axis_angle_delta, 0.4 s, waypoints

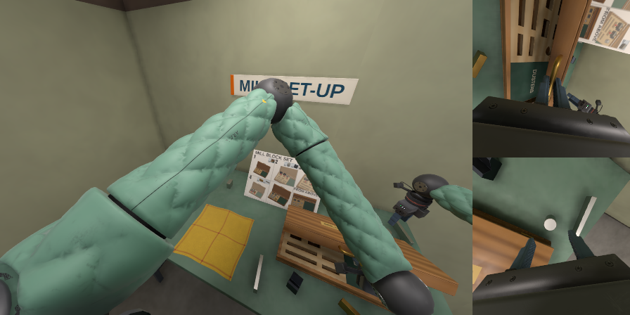R 825 -471 995, 1 1 -100, 60 -80 0, 65. L 537 -241 1057, 70 -3 -71, 71 -3 70, 10. Base. Head 22 32. Camera 149 26 1611, 78 32 -54, 37 -93 -1

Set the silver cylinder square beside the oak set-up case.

right position: 0.0 0.3 -3.4; rotation: -0.23 0.37 -0.90 2.0
left position: 0.1 -0.2 0.1; rotation: -0.73 -0.52 -0.44 0.2; gripper: 0.7
